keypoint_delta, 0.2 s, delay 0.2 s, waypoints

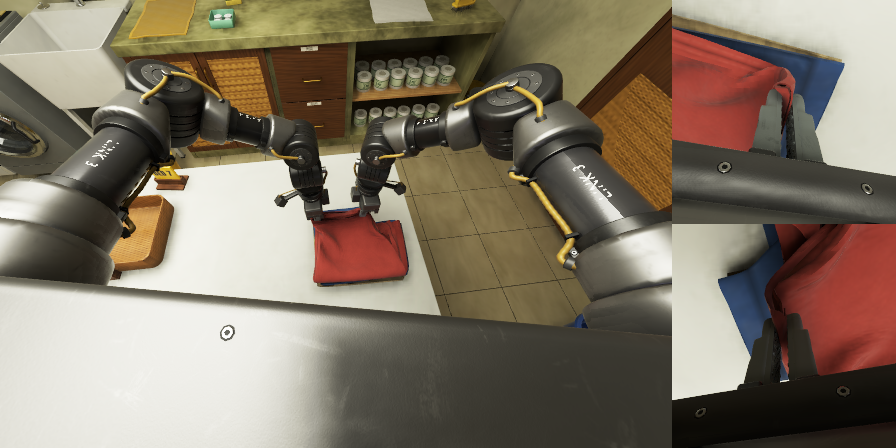R 84 666 399, -5 100 -1, 13 0 -99, 8. L -59 666 384, 5 100 1, -13 0 99, 7. Base. Head 5 62. Camera 785, 0 88 47, 100 0 0

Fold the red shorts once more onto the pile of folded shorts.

R499505504500500498500501507 L498506505503500494502500503 B499500500 E500500
